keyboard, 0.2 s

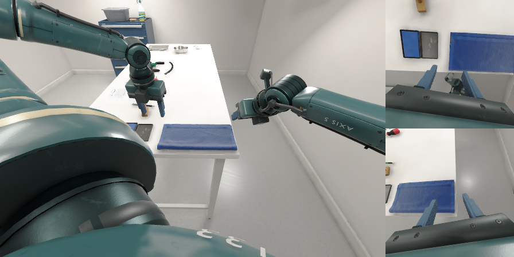R 177 323 431, -10 76 64, 99 -1 16, 60. L -142 326 459, 2 99 14, 98 0 -19, 60. Camera 1306, 0 66 75, 100 0 0

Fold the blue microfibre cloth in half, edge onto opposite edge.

R> w1
